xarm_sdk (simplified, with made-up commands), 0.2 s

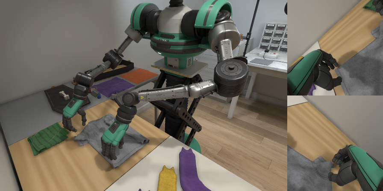R 584 -117 836, -7 -1 -100, 100 5 -8, 31, tips 15 24 124, 21 70 125, 4 70 125, -12 71 122, -27 73 110. L 545 114 826, -7 0 -100, -100 6 7, 30, tips 14 -24 124, 21 -70 126, 4 -70 125, -12 -70 122, -28 -72 109. Base. Camera 771 537 1330, -59 -63 -50, -71 70 -5
right.set_servo_cartesian([584.2, -117.5, 835.6, -175.7, 0.3, 93.0])
right.set_gripper_position(278)
right.move_thumb(15.0, 23.6, 124.2)
right.move_index(21.0, 69.8, 125.3)
right.move_middle(3.9, 70.2, 125.0)
right.move_ring(-12.4, 70.9, 121.8)
right.move_little(-27.2, 72.8, 109.5)
left.set_servo_cartesian([545.2, 114.4, 826.3, 175.9, -0.1, -93.7])
left.set_gripper_position(270)
left.move_thumb(14.5, -24.3, 124.1)
left.move_index(21.2, -69.8, 125.7)
left.move_middle(4.2, -69.8, 125.4)
left.move_ring(-12.3, -70.2, 121.5)
left.move_little(-27.7, -71.7, 109.4)
base.move(0.0, 0.0, 0.0)

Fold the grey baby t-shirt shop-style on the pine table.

right.set_servo_cartesian([598.3, -115.5, 825.2, -178.7, 0.5, 93.0])
right.set_gripper_position(279)
right.move_thumb(15.1, 23.5, 124.2)
right.move_index(21.0, 70.2, 125.3)
right.move_ring(-12.5, 70.9, 121.9)
right.move_little(-27.1, 72.7, 109.5)
left.set_servo_cartesian([557.3, 112.4, 813.9, 178.8, 0.1, -93.7])
left.set_gripper_position(272)
left.move_thumb(14.6, -23.8, 124.1)
left.move_index(21.2, -70.1, 125.7)
left.move_middle(4.2, -70.1, 125.4)
left.move_ring(-12.3, -70.5, 121.5)
left.move_little(-27.6, -71.9, 109.4)
